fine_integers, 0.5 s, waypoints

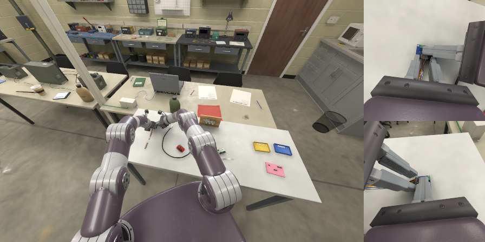R 679 -69 21, 43 71 -56, 88 -47 8, 0. L 656 -46 31, 41 -25 -88, -51 -86 1, 26. Base. Camera 10 -31 776, 62 -25 -74, -38 -92 0
67889,-6943,2080,-20806,-13129,-11590,0,65580,-4630,3141,28113,-7720,7236,2631,0,0,0

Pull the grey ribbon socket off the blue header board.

67440,-6770,167,-21057,-13160,-11130,0,65908,-4595,1844,27439,-7441,8826,2631,11,1,1
